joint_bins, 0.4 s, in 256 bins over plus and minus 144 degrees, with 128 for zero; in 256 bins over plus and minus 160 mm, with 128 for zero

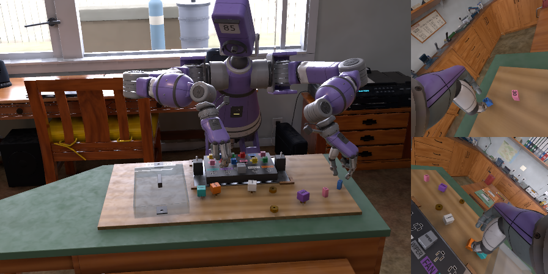R joints 135 46 -95 105 74 -65 46, 580 -123 981, -1 0 -100, 95 30 -1, 35, tips 15 22 124, 23 72 126, 6 72 125, -10 40 66. L joints 138 44 -113 95 64 -86 105, 604 272 917, 0 0 -100, -62 -78 0, 12, tips 14 -27 124, 15 -66 125, 6 -43 74, -10 -40 66. Torso joints 349. Base. Camera 1840 -243 1633, -91 5 -41, 7 100 -2

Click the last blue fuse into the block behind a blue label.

128 128 128 128 128 128 127 104 128 126 128 129 130 128 128 130 128 128 128 128 127 128 128 128 127 129 128 33 128 128 128 129 129 128 128 128 128 128 128 128 128 128 128 128
